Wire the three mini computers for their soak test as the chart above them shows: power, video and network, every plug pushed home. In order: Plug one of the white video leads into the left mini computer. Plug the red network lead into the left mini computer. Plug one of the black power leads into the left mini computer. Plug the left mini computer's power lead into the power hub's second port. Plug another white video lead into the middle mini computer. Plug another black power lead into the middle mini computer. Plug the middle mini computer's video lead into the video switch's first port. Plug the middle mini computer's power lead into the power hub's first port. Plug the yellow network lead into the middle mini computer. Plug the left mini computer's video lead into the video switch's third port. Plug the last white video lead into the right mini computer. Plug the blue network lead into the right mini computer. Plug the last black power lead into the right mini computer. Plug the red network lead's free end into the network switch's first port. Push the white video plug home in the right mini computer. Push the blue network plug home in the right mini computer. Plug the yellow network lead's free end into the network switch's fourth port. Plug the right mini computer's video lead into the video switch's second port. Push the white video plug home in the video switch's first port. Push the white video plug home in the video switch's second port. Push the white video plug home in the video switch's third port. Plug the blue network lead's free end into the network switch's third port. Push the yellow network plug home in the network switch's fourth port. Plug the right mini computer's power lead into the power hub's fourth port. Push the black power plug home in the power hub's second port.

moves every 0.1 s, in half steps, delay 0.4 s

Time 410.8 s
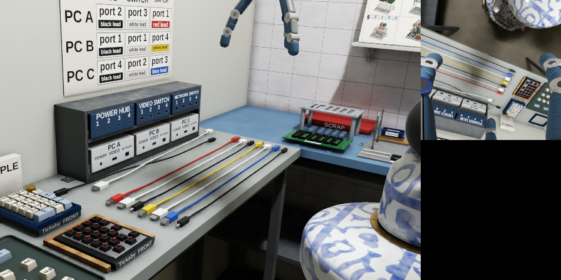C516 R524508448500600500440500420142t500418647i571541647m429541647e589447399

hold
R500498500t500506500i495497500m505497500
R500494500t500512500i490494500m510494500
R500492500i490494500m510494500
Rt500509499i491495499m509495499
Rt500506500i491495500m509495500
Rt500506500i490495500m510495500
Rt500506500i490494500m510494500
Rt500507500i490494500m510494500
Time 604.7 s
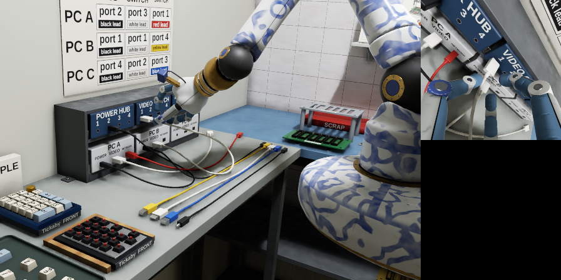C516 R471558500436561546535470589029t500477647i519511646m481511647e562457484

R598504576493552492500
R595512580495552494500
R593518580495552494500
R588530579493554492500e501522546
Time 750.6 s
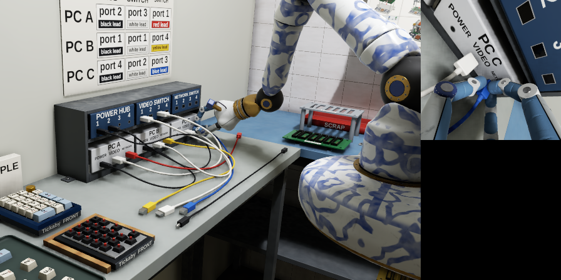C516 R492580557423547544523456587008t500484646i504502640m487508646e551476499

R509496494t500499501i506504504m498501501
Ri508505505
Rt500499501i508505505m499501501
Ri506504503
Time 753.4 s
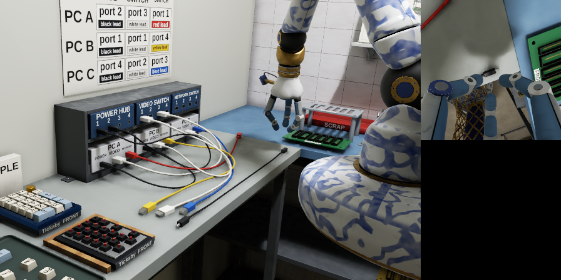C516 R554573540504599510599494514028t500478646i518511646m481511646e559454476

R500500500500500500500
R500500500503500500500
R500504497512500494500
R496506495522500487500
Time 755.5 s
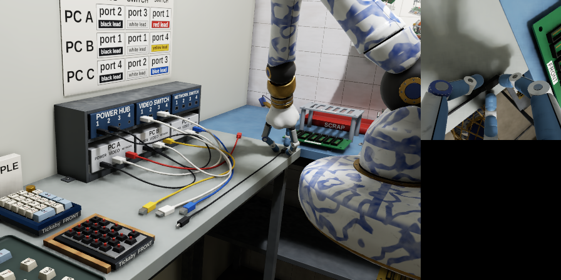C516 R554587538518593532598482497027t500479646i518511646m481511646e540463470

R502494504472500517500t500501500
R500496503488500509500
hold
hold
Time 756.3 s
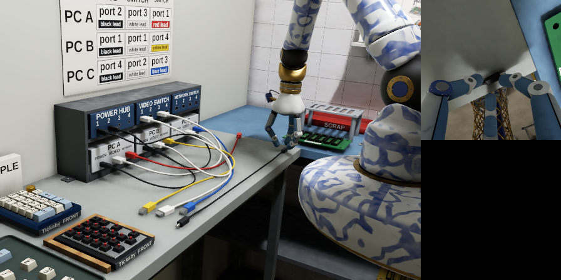C516 R555584539501600502600499501028t500478647i518511646m481511646e558460485

R500512500
R498512499
R498512499i500499501
R498512496t500503500i503500501m502499500
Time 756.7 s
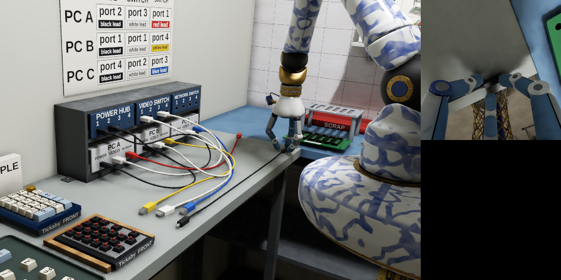C516 R555586540501600502600499501028t500478647i519511646m481511646e558461487

R498512496t500505500i503501502m504498500
Rt500505500
Rt500505500i504501502m504498500
Rt500505500i504501502m504498500
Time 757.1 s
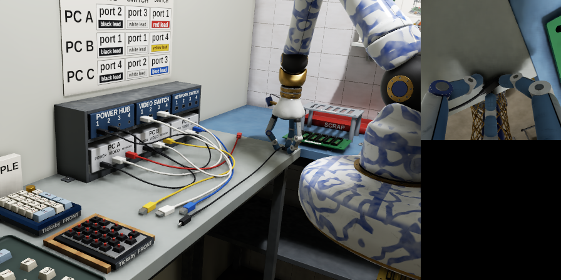C516 R556587540501600503600499501027t500479647i518511645m481511646e557461487

Rt500505500m504498500
Rt500501499i505502502m504498500
Rt500500499m504498500
Rt500504498i501500501m502498498
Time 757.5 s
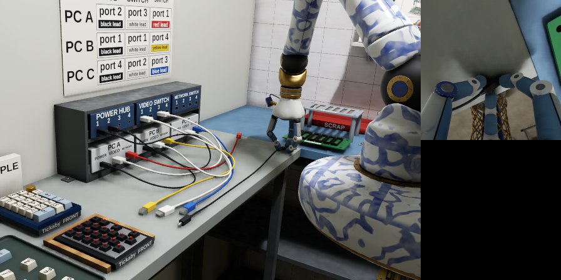C516 R555587540501600503600499501020t500485647i519512644m485508646e557462487

Ri500499501m502498498
hold
Ri498498500m503498499
hold
hold
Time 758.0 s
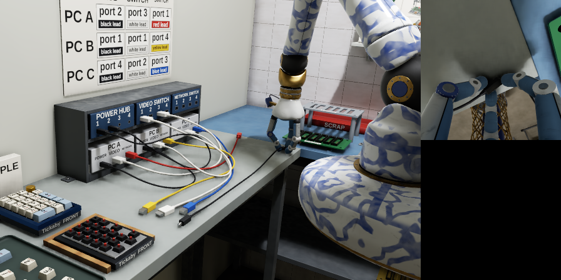C516 R555588540501600502600499501020t500486646i523514645m488507646e557462487

R500502497514500491500
R499498494530500483500t500502499m501498499
R496498492540500477500i498499500
R495498494540500477500
R495498494540500477500i499500500
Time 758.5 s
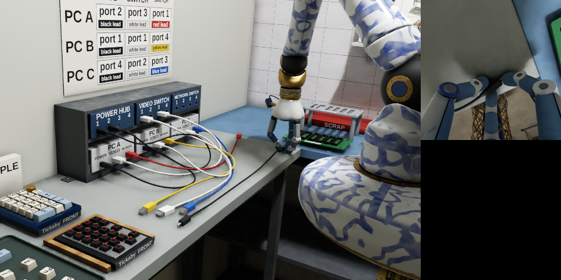C516 R555588540502600503600498501020t500487646i523514645m488508646e556461486

R495500494541500476500t500502500
R495500494541500476500
R494500495544500475500
R495500496542500477500
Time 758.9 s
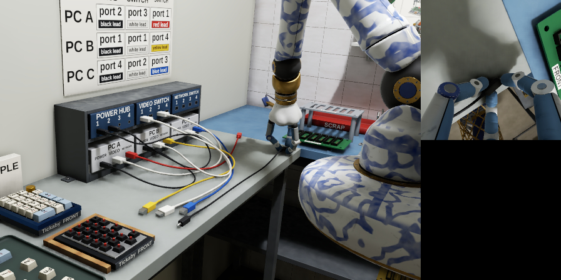C516 R555588539516594529599484499019t500487646i521513645m488508646e541463471

R496500495542500477500
R496500495541500476500
R494502495544500475500
R494502495544498475500
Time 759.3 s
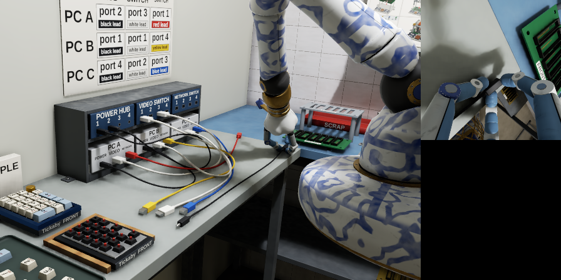C516 R555587538530579554595469492019t500488647i521513645m488508646e519481449

R495502496540498477500
R497502498525500486500
hold
hold
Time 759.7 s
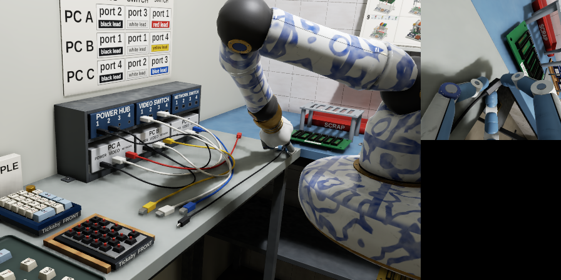C516 R555587538542554573589458481019t500488647i521513645m488508646e510516422

hold
R503498500t500503498i499499499m504497498
R502496501t500505498i497497499m506496497
R500494500
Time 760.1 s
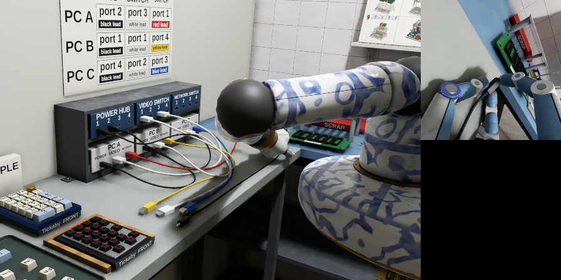C516 R554587538545539580585454474019t500488647i521513645m488508646e512533413

R500494500t500505498i497498499m506495497
R500492500
R500492500
R500490500
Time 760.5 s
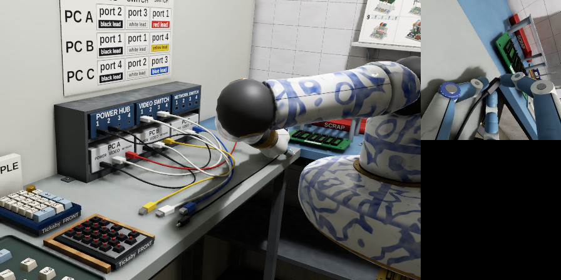C516 R554587538545539580585454474017t500488646i520512645m488508646e512533413

R500490500
hold
R500498500
hold
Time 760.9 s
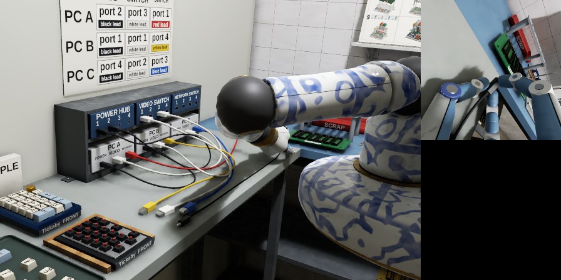C516 R554586538545539580585454474015t500489646i518510644m489509646e512531413

hold
R494504505495500504500i501500501m503496499
R487508510488500506500t500503498i502501501m502496499
R486508512487500508500
R488508509487500508500
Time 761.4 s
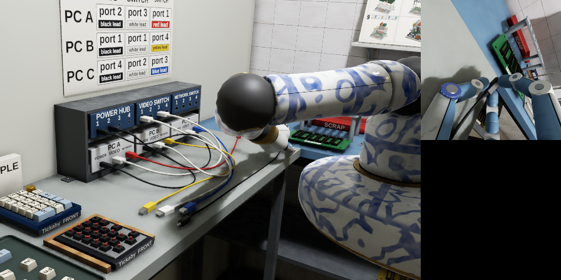C516 R554584538545539580585454474015t500489646i518510644m489509646e512530413

R494508505486500509500
R496508505487500508500t500502499m502497499
R500504503492500504500t500501500m501499500
R503498500t500499500m499500500
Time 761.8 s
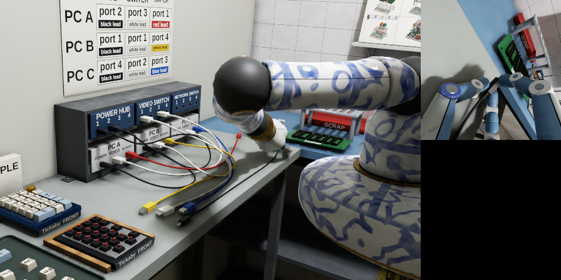C516 R552586539544547577587456478016t500489646i519511645m488509647e510521420

R503498500499500502500t500499500i501501500m499501500
Rt500498500i502501500m498501500
Rt500497500i503502500m498501500
Ri502501500m498501500
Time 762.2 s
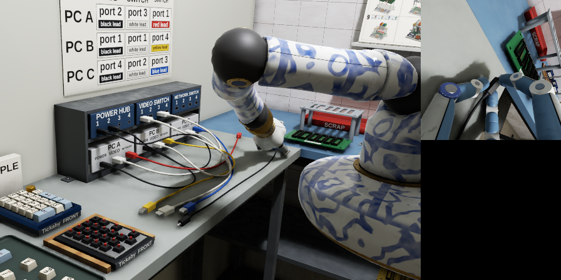C516 R551587540542554573589458481017t500488646i519511645m488509647e509513425

Rt500494500i501501501m496501500
Ri500500501m496500499
Rt500496500
Ri498499501
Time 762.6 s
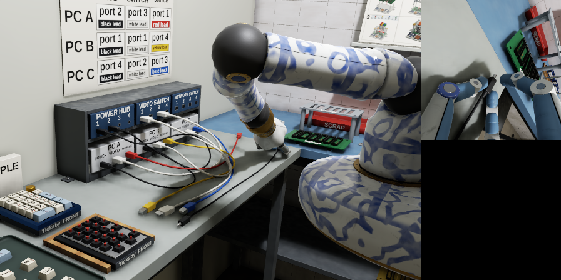C516 R551587540541555573589458481022t500486646i521512645m486510647e509512426

R502500501500498500500t500499500i497498500
R503502502497488500500i496498500
R505502504497480500500i497498500
R503502502497484500500i499500500m501499500
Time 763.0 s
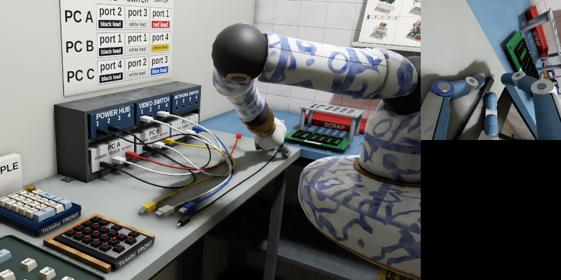C516 R551587540541555573589458481027t500481646i522513646m483511647e509512426

Rt500502500i497498499m504497499
hold
Rt500502500
Rt500502499i498499499m502499499
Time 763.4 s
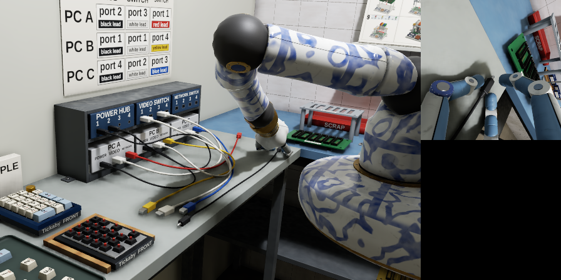C516 R552587541534555576590458489025t500480646i518511646m482511646e510505430

Rm502499499
Rt500502500
Rt500501500
Rt500501502i499499502m501500502
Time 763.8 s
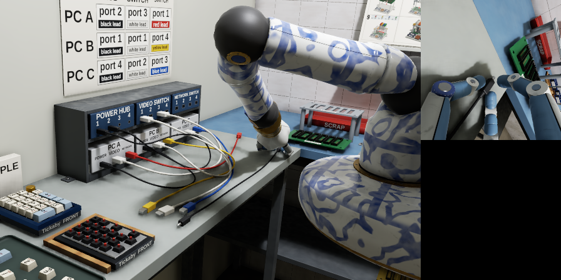C516 R552588541533556576590458491019t500483646i516509645m486508645e510505430

Rt500502501
Rt500503501m501499502
Rt500505500i496498500m504498500
Rt500501500i495497500m500499500
